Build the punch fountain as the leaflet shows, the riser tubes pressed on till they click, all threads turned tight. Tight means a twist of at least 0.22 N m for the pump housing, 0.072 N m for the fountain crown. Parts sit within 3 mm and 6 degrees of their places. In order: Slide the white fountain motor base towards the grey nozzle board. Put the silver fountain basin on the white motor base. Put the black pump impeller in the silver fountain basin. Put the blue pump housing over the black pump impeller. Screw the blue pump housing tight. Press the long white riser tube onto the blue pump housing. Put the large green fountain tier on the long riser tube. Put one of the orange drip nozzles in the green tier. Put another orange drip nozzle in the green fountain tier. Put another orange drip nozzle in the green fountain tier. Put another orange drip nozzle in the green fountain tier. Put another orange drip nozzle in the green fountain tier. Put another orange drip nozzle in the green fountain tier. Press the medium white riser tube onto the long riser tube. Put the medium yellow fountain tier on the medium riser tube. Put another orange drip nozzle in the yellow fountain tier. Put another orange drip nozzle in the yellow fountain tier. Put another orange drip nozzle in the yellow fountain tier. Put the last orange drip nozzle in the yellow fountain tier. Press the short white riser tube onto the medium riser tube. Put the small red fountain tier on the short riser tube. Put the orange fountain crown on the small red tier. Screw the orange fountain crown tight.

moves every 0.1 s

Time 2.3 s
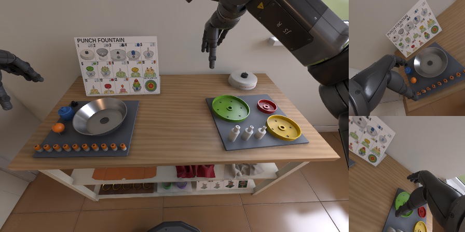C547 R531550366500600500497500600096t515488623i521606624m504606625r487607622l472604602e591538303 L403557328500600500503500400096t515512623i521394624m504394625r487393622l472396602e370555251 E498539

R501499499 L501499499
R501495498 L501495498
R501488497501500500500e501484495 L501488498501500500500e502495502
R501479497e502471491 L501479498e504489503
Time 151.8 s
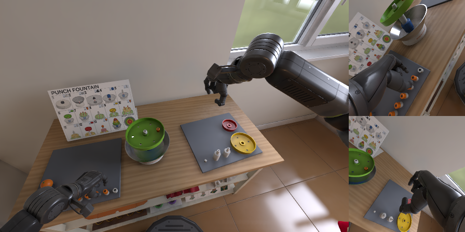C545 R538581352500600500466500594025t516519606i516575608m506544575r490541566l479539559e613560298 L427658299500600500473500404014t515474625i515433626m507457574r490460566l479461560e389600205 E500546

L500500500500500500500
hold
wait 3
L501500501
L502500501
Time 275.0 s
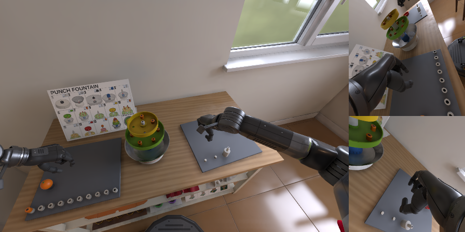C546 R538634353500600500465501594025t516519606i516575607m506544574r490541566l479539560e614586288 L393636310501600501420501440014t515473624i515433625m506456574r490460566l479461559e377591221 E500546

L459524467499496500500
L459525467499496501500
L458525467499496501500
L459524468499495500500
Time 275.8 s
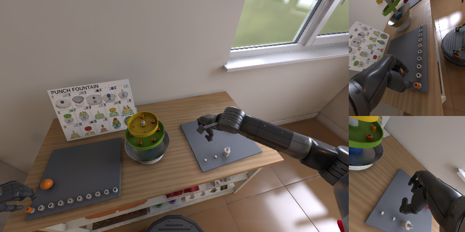C546 R538634353500600500465500594025t516519606i516575607m506544574r490541566l479539560e614586288 L359656284501600500428501431014t515473624i515433625m506456574r490460566l479461559e384596210 E500546

L488506491500499501500
L495502496
hold
hold
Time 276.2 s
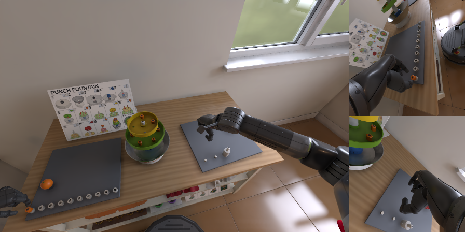C546 R538634353500600500465500594025t516519606i516575607m506544574r490541566l479539560e614586288 L355658281500600500429500430014t515473624i515433625m506456574r490460566l479461559e384596210 E500546

hold
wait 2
L502499502
hold
hold
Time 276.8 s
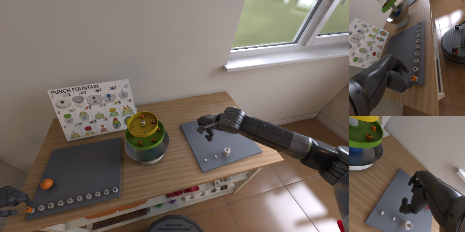C546 R538634353500600500465500594025t516519606i516575607m506544574r490541566l479539560e614586288 L356658282500600500429500430014t515473624i515433625m506456574r490460566l479461559e384596210 E500546

hold
L501506501e499499502
L501513501500499500500
L501515500
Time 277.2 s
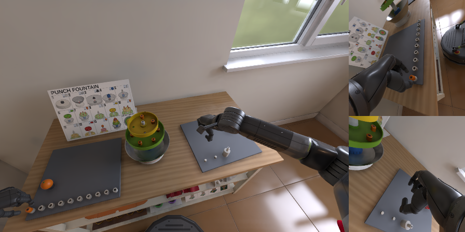C546 R538634353500600500465500594025t516519606i516575607m506544574r490541566l479539560e614586288 L356662282500600500429500429014t515473624i515433625m506456574r490460566l479461559e384596211 E500546

L501512500
L501509500
L500506500t501497500i500502500
L501504501t500494500i500504500
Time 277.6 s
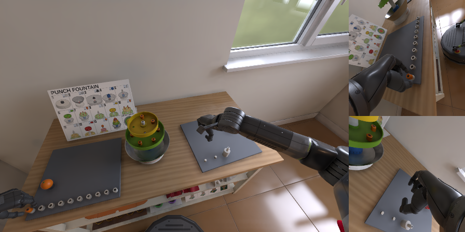C546 R538634353500600500465500594025t516519606i516575607m506544574r490541566l479539560e614586288 L356666282500600500429500429012t515472624i515433625m506456574r490460566l479461559e385598212 E500546

Li500505500
L501500500t500495500i500505500
Lt500495500i500505500
Lt500501500i500505500
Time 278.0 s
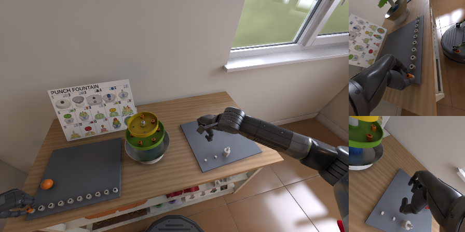C546 R538634353500600500465500594025t516519606i516575607m506544574r490541566l479539560e614586288 L356666282500600500429500429005t515467625i515438626m506456574r490460566l479461559e385598212 E500546

Lt500497499i500503499
L501497500t501493497i501507497m500500498r500500498l500500498
L501489500t501489497i501507497m500500497r500500497l501500497
L502479501r500500497
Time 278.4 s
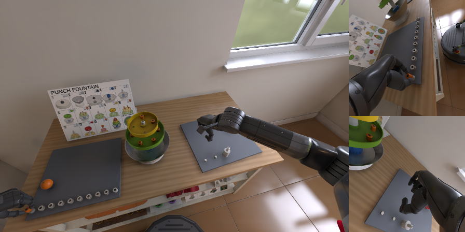C546 R538634353500600500465501594025t516519606i516575607m506544574r490541566l479539560e614586288 L356664281500600500429500429004t515467624i516439625m506456572r490460564l479461557e385598211 E500546

L509472505500501500500m500500497r500500497l501499497
L518469510500502500500i501508498m500500497r500500497
L531471517500503500500m500500497r500500497l500500498
L540474522500504500500t501492498m500500497r500500497l500500498
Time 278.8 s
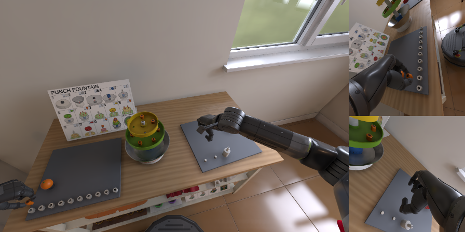C546 R538634353500600500465500594025t516519606i516575607m506544574r490541566l479539560e614586288 L365652287500600500427500432004t515466624i515439625m506456569r490460560l479460554e384595208 E500546

L545476524499504499500e497496501
L545477525500504499500m500500497r500499497l500499498e494495505
L545477525500504500500
L545476524500505500500m500500497l500499498
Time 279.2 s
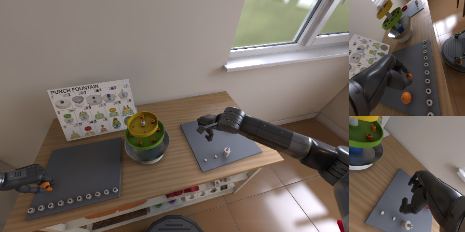C546 R538634353500600500465501594025t516519606i516575607m506544574r490541566l479539560e614586288 L383642297499600499423499436004t515466624i515439625m506456566r490459557l479459552e382593210 E500546

L545476524500504499500
L545477525500504499500m500499497r499499499l500499499
L545477525501504500500
L545476525501505500500
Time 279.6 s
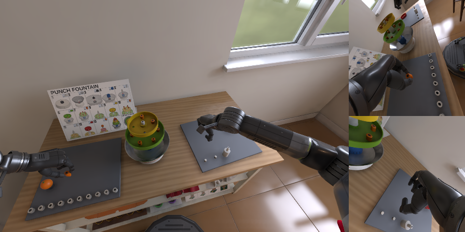C546 R538634353500600500465500594025t516519606i516575607m506544574r490541566l479539560e614586288 L402633307499600500419499441004t515466624i515439625m507455563r490459556l478458551e378590218 E500546

L545476524500505499500r500498499
L545476524500504499500
L544477524501504499500
L542478523501504499500
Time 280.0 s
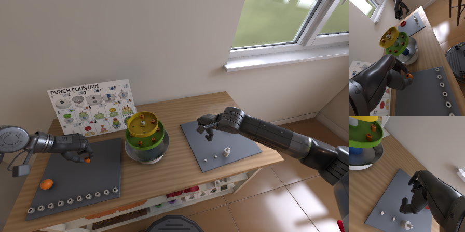C546 R538634353500600500465501594025t516519606i516575607m506544574r490541566l479539560e614586288 L420623317500600499415499447004t515466624i515439625m507455563r490457556l478458551e372584233 E500546

L542477523500504500500e505507545
L543477524500504500500e514522547
L545477525501504499500e521524551
L545477524501504499500e524520552
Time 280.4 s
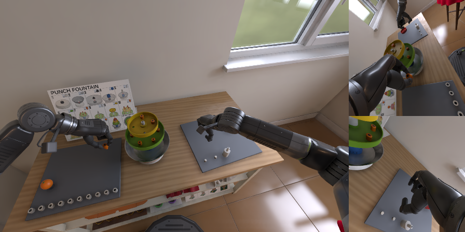C546 R538634352500600500465501594025t516519606i516575607m506544574r490541566l479539560e614586288 L438615327500600499412500452004t515466624i515439625m507455563r490457556l478458551e377590253 E500546

L545476524501504500500
L545477524500504500500
L546481525500504500500
L547487525500505500500
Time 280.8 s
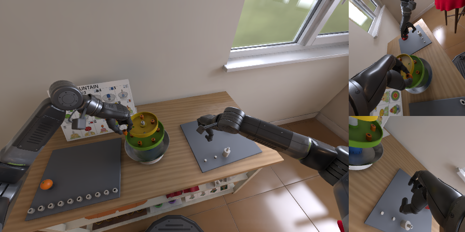C546 R538634352500600500465501594025t516519606i516575607m506544574r490541566l479539560e614586287 L457606337500600499409499458004t515466624i515439625m507455563r490457556l478458551e389594275 E500546

L545497523501505499500
L539506519501504499500
L526512512
L512513505501501500500
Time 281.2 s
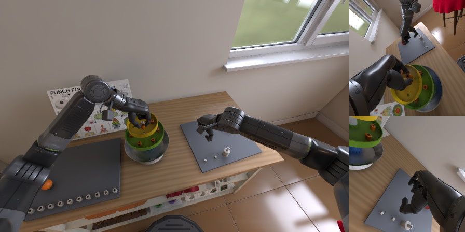C546 R538634352500600499465501594025t516519606i516575607m506544574r490541566l479539560e613586287 L471609344500600499407499462004t515466624i515439625m507455563r490457556l478458551e401596287 E500546

L503510501
L500505499
hold
hold
hold
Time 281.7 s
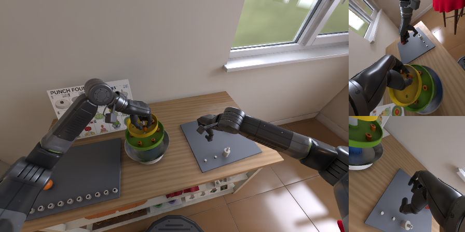C546 R538634352500600499465501594025t516519606i516575607m506544574r490541566l479539560e613586287 L472612345500600500407500462004t515466624i515439625m507455563r490457556l478458551e402598287 E500546

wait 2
L499499498
L498499498
L499499498
hold
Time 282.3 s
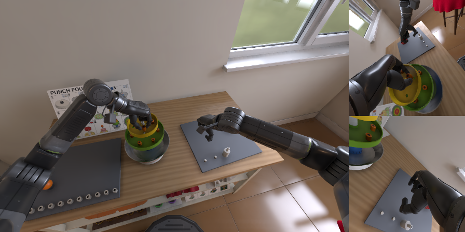C546 R538634352500600499465501594025t516519606i516575607m506544574r490541566l479539560e613586287 L471612344500600500407500462004t515466624i515439625m507455563r490457556l478458551e402598287 E500546

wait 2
L500500498
L499501497
L499501497
L499501497
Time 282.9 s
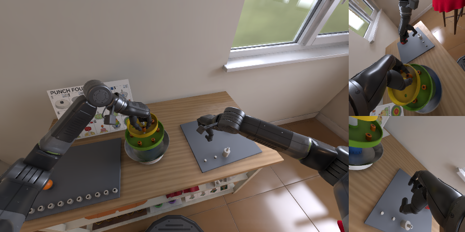C546 R538634352500600499465501594025t516519606i516575607m506544574r490541566l479539560e613586287 L471612344500600500407500462004t515466624i515439625m507455563r490457556l478458551e401598286 E500546

L499503497
L500504498
L500505499
L500505499
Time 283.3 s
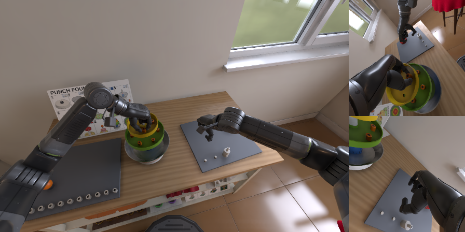C546 R538634352500600499465501594025t516519606i516575607m506544574r490541566l479539560e613586287 L471614343500600500407500462004t515466624i515439625m507455563r490457556l478458551e401599285 E500546

L500505499
L500504499
L500503499
hold
